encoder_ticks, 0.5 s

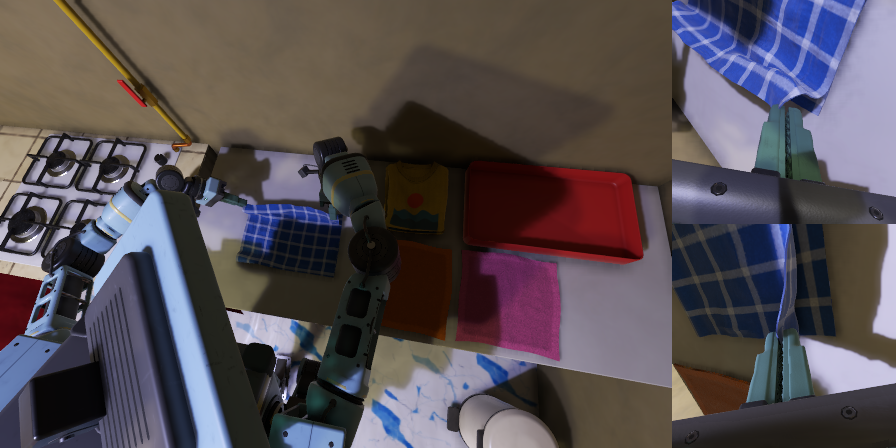R joints 114 14 -100 48 108 -101 -56, 572 -164 57, -44 -1 -90, 90 0 -44, 2. L joints 89 40 -65 85 102 -62 -144, 577 128 59, 6 -70 -71, -7 71 -70, 2. Torso joints 382. Base. Camera 242 -317 898, 33 16 -93, 16 -98 -11
3347,2211,912,2599,3277,900,1408,2,3056,2508,1308,3017,3209,1340,414,2,382,0,0,2048

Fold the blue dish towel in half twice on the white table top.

3371,2270,923,2728,3274,921,1478,3,3058,2536,1312,3079,3200,1343,461,3,382,0,0,2048
